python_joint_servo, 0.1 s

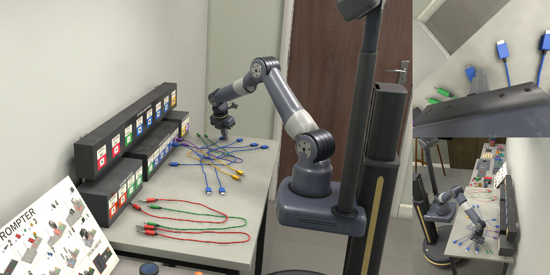R joints 39 56 62 -23 59 85, 473 -427 18, -14 -31 -94, -92 39 0, 0. Torso joints 422. Base. Camera 92 1609 758, 21 -92 -34, -97 -24 3
arm.servo_j([0.678, 0.969, 1.076, -0.394, 1.038, 1.490])
arm.gripper.move(0.000)
torso.move(0.422)
base.move(0.000, 0.000, 0.000)

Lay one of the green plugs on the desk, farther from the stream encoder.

arm.servo_j([0.677, 0.967, 1.067, -0.393, 1.046, 1.487])
